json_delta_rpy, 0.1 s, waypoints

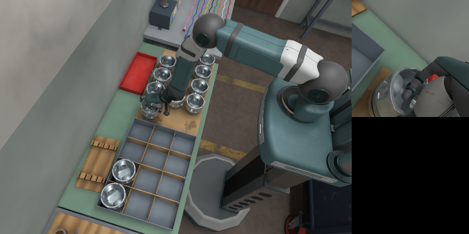R 556 -106 77, -4 -6 -100, 99 -14 -3, 60, tips 16 7 124, 20 49 120, 4 115 123. Base. Camera 391 491 1069, 3 -51 -86, -96 -27 12

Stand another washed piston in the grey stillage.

{"arm": {"position": {"x": 2.5, "y": 0.0, "z": 5.0}, "rotation": {"roll": 0.2, "pitch": 0.0, "yaw": 0.0}, "grip": 0.47, "thumb": {"thumb_x": 0.8, "thumb_y": 27.1, "thumb_z": -3.2}, "index": {"index_x": -0.1, "index_y": -1.1, "index_z": -0.5}, "middle": {"middle_x": 1.0, "middle_y": -21.0, "middle_z": 3.0}}, "base": {"forward": 0.0, "left": 0.0, "turn_left": 0.1}}
